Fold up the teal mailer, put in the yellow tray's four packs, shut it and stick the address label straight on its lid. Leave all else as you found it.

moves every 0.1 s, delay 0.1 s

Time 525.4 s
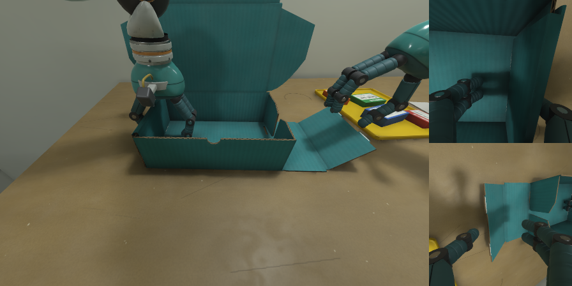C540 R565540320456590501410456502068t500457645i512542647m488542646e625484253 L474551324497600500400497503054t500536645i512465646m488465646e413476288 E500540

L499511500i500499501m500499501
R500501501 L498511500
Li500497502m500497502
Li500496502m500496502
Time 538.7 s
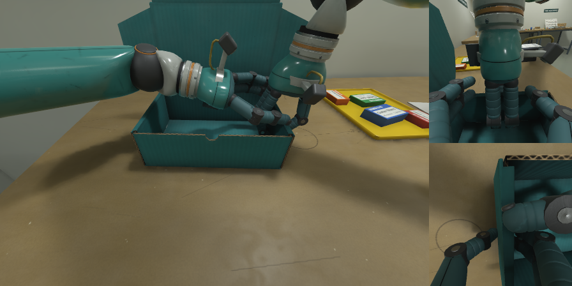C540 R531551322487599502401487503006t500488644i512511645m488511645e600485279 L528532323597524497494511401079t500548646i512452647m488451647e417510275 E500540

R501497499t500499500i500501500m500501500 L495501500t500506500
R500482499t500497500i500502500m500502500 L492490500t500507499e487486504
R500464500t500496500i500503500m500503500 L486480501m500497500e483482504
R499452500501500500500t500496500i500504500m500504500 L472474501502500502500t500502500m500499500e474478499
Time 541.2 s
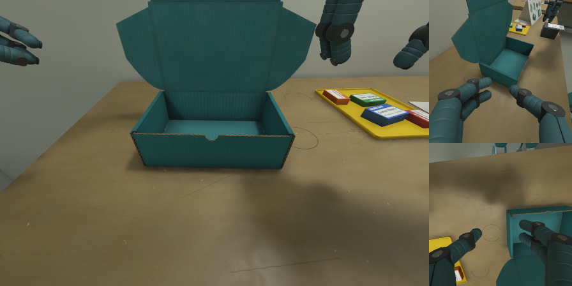C540 R541508299492600500400492503059t500461645i512538647m488537647e614461271 L439508308575558534541500409027t500523645i512478646m488478646e361451227 E500540

hold
B500498504
B500493516
B500487534
B500480550
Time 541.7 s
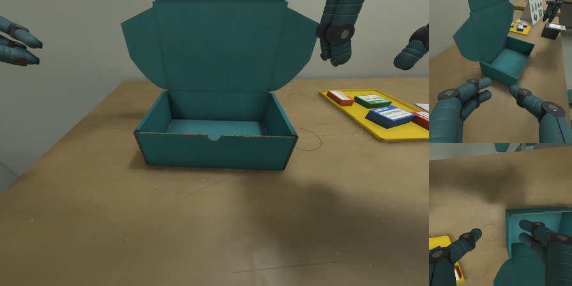C540 R541508299492600500400492503059t500461645i512538647m488537647e615461270 L440508308575557534541500409027t500523645i512478646m488478646e361451229 E500540

B500476560
B501475561
B501478555
B501484541
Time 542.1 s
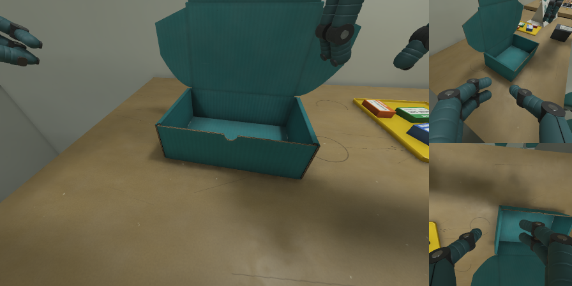C540 R541508299492600501400492503059t500461645i512538647m488537647e614461269 L439508308574558534541500409027t500523645i512478646m488478646e360451230 E500540

B500491523
hold
L499501500
hold
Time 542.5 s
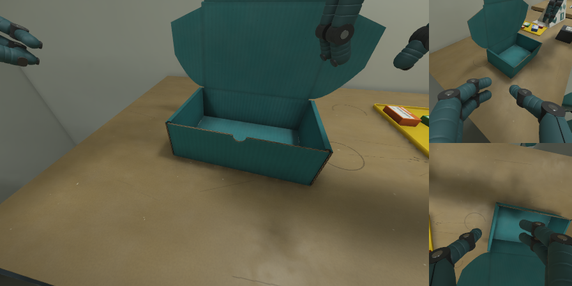C540 R541508299492600500400492503059t500461645i512538647m488537647e614461271 L439508308574558534541500409027t500523645i512478646m488478646e361451227 E500540

hold
hold
hold
hold
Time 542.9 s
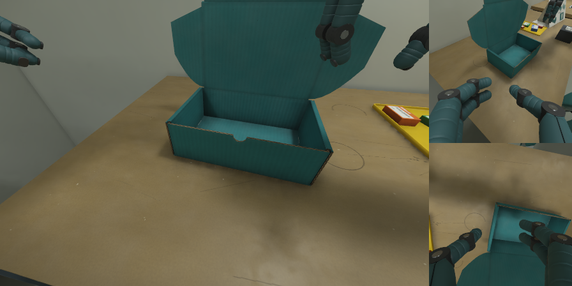C540 R541508299492600500400492503059t500461645i512538647m488537647e614461271 L440508308575558534541500409027t500523645i512478646m488478646e360451227 E500540

E498500
E481500
E452500
E423500
E409500
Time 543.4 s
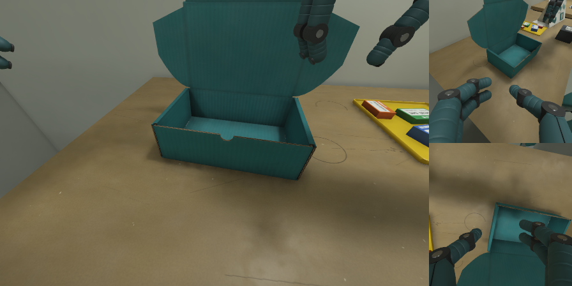C540 R533508303492600500401492492059t500461645i512538647m488537647e609461284 L431508301570558542551500414027t500523645i512478646m488478646e362451212 E494540

E418500
E445500
hold
hold
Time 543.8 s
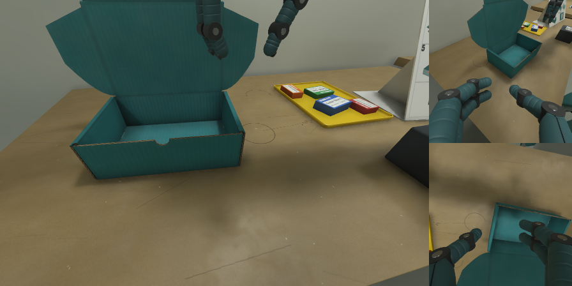C540 R508508310492600497408492461059t500461645i512538647m488537647e587461316 L413508276554558562575500434027t500523645i512478646m488478646e375451170 E475540

hold
hold
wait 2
R514512510500508499500
R529525521500517499500
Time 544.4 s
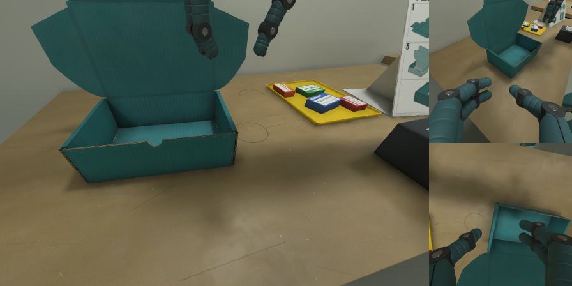C540 R506508310492600497409492459059t500461645i512538647m488537647e585461317 L412508274552558563577500436027t500523645i512478646m488478646e376451167 E474540

R541533530499524499500
R547533535499528499500t500496500i500504500m500504500
R552529539500531498500t500493500i500507500m500507500
R557524541500532498500
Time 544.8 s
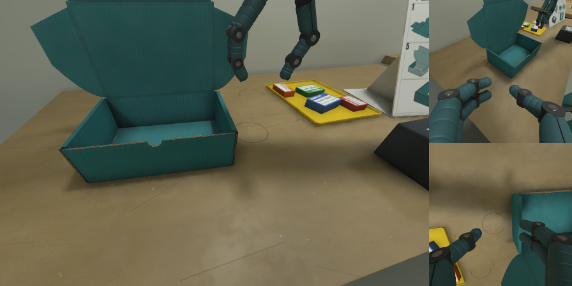C540 R522520322493600498401493491061t500460645i512538647m488538647e600463311 L412508274552558563577500436027t500523645i512478646m488478646e376451167 E474540

R563520546500536498500
R569518551499541497500e525488480
R572516553499543497500
R568514550500541497500
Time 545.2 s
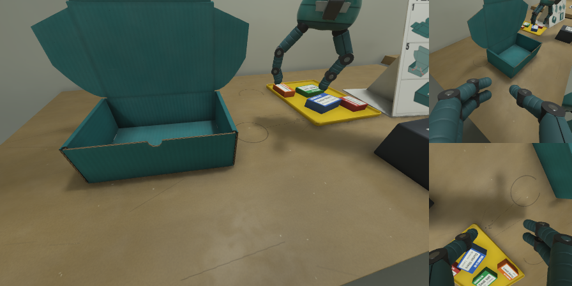C540 R549530341496600500410497544072t500455645i512544647m488544647e613460301 L412508274552557563577500436027t500523645i512478646m488478646e376451167 E474540

R559511543500535497500
R545507533500527498500
R525504518500515499500
R507501506
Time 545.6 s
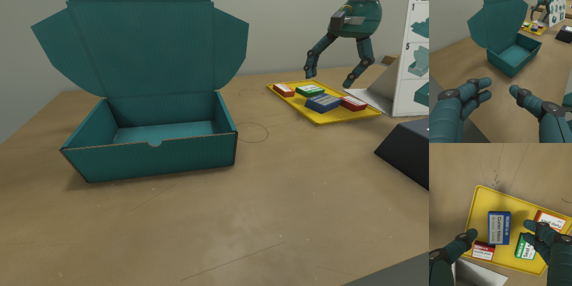C540 R575535360500600500445500583073t500455645i512544647m488544647e616460299 L412508274552558563577500436027t500523645i512478646m488478646e376451167 E474540

hold
hold
hold
hold
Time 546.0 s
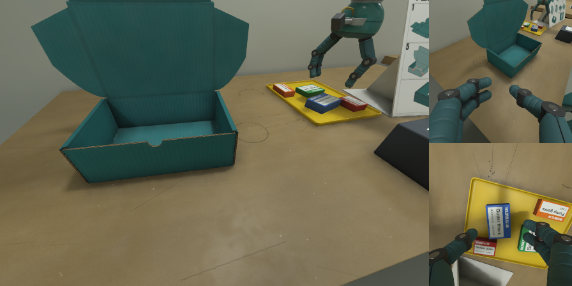C540 R577535361500600500448500586073t500455645i512544647m488544647e616461299 L412508274552558563577500436027t500523645i512478646m488478646e376451167 E474540

hold
R499500500
hold
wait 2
R504511501
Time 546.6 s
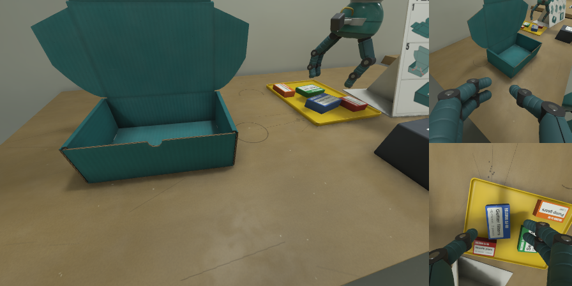C540 R577535361500600500448500585073t500455645i512544647m488544647e616461299 L412508274552558563577500436027t500523645i512478646m488478646e376451167 E474540

R508522502
R509527502500499500500
R506525501
R502522500
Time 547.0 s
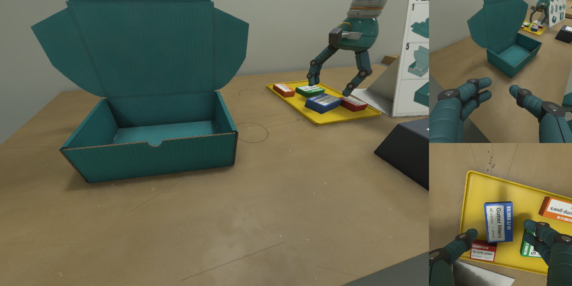C540 R579542362500600500447500585073t500455645i512544647m488544647e615464300 L412508274552558563577500436027t500523645i512478646m488478646e376451167 E474540

R501519500t500505500i500496500m500496500
R500515501i500495500m500495500
R500512500t500505500
R500507500t500505500i500495500m500495500
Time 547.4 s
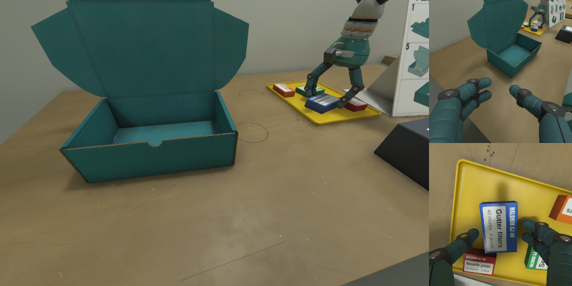C540 R580551362500600500447500585067t500458645i512542647m488542647e615468300 L412508274552558563577500436027t500523645i512478646m488478646e376451167 E474540

Rt500505500i500495500m500495500
Rt500505500i500495500m500495500
Rt500505500i500495500m500495500
Rt500505500i500495500m500495500
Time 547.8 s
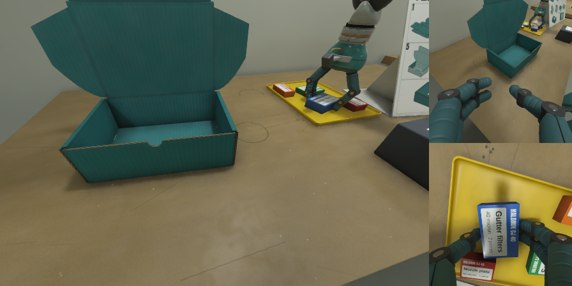C540 R580552362500600500447500585056t500463645i512536647m488536647e614469300 L412508274552558563577500436027t500523645i512478646m488478646e376451167 E474540

Rt500499500i500495500m500495500
Rt500503499i500498499m500498499
Rt500508499i500496499m500496499
R500498500t500513497i500493498m500493498
